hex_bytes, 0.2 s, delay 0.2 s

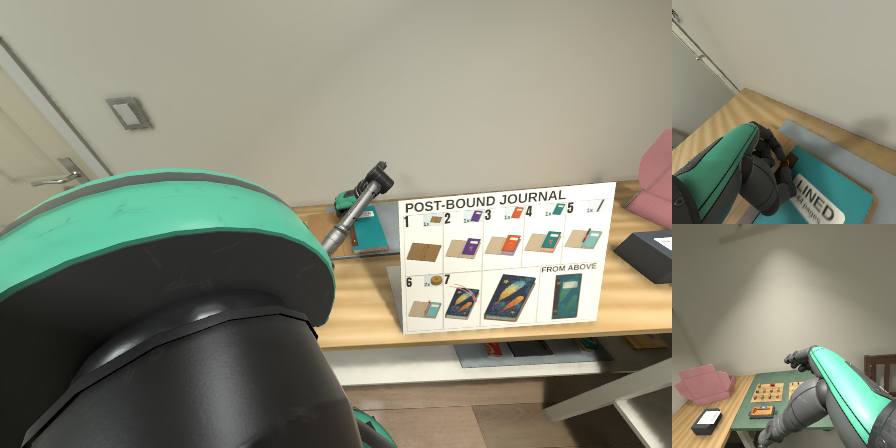R 513 -36 -268, 34 60 73, 94 -24 -24, 96, tips 15 -12 123, 21 106 124, 4 106 125, -13 107 122, -28 104 102. L 3 507 632, -1 99 16, 92 7 -38, 3, tips 18 -33 106, 19 -58 106, 6 -44 72, -10 -41 64, -21 -40 57. Base. Head 58 38. Camera 532, -5 65 76, 100 8 0

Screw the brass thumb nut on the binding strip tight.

80080080080080080000080080080080080080080080080080080080080080080080D7FA80074D850CE9FFF8008008008008008008007FF7E98008007F07FB8027F1800800800800800
